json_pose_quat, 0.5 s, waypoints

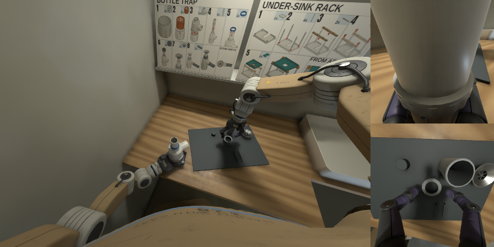R 441 -301 64, 0 0 -100, -5 -100 0, 57, tips 0 -38 146, 0 36 147. L 399 -38 26, 50 -86 -7, -86 -50 0, 1, tips 0 14 140, 0 -4 140. Base. Camera 94 -10 638, 63 -8 -77, -12 -99 0
{"right": {"position": [0.441, -0.301, 0.064], "rotation": [0.001, -1.000, 0.023, 0.001], "gripper": 0.057, "thumb": [0.000, -0.038, 0.146], "index": [0.000, 0.036, 0.147]}, "left": {"position": [0.399, -0.038, 0.026], "rotation": [0.340, 0.634, -0.363, 0.592], "gripper": 0.001, "thumb": [0.000, 0.014, 0.140], "index": [0.000, -0.004, 0.140]}, "base": [0.000, 0.000, 0.000]}

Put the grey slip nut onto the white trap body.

{"right": {"position": [0.442, -0.299, 0.031], "gripper": 0.058, "index": [0.000, 0.037, 0.147]}, "left": {"gripper": 0.000, "thumb": [0.000, -0.006, 0.129], "index": [0.000, 0.010, 0.135]}}
